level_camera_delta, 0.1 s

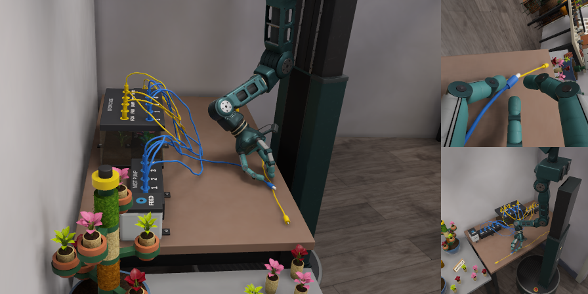R 199 711 1251, 48 50 -72, -58 -43 -69, 28, tips 0 -22 153, 20 11 152, -19 11 153. Base. Camera 1529, 4 45 89, 100 -8 0

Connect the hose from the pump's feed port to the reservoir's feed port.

R507509484498499499501t500500500i500501500m500501500 B500500500
